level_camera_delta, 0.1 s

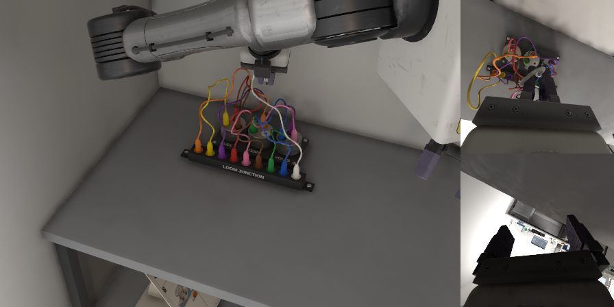R 398 844 863, -48 71 -52, 85 52 -6, 94. L 75 782 1131, 8 93 37, 98 0 -20, 11. Base. Camera 1827, 0 66 75, 100 0 0

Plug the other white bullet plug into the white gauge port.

R500500500 L500519499500500500489 B500500500
